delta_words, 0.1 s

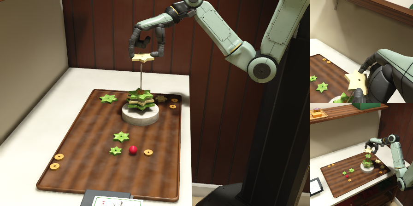R -29 375 1046, -21 94 -27, -97 -24 -8, 32, tips 22 22 129, 28 93 151, 8 52 90, -14 48 79. Base. Camera 624, 2 47 88, 100 -4 0

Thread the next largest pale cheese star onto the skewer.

R down 3 away 1 tipaway 0 close 3t500500500i501495499m500500500 B500500500
